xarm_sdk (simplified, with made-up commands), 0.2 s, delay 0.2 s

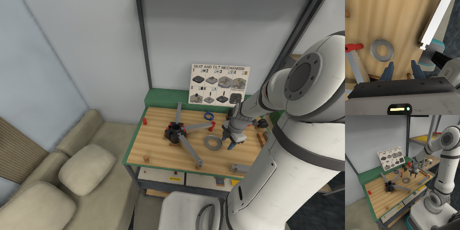R 409 -70 170, 0 0 -100, -92 -39 0, 48. Base. Camera 5 161 737, 71 10 -70, 14 -99 0
arm.set_servo_cartesian([408.8, -70.4, 169.9, -179.8, 0.2, -67.2])
arm.set_gripper_position(368)
base.move(0.0, 0.0, 0.0)

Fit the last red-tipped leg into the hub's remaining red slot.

arm.set_servo_cartesian([346.7, -153.1, 163.9, -180.4, -0.1, -87.2])
